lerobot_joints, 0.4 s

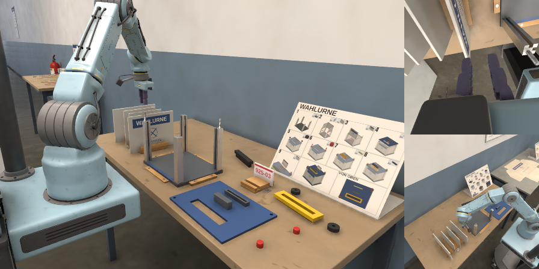R joints -41 38 9 87 -25 64 35, 450 411 1048, 1 0 -100, 0 -100 0, 22. Torso joints 587. Camera -97 -738 1297, 58 76 -31, 80 -60 1
{"j1.pos": -41.2, "j2.pos": 38.1, "j3.pos": 8.7, "j4.pos": 87.4, "j5.pos": -24.6, "j6.pos": 64.5, "j7.pos": 34.6, "grip.pos": 31, "t1.pos": 587.2}

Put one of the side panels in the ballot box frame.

{"j1.pos": -47.9, "j2.pos": 50.9, "j3.pos": 7.4, "j4.pos": 65.6, "j5.pos": -27.9, "j6.pos": 75.0, "j7.pos": 34.7, "grip.pos": 31, "t1.pos": 587.2}
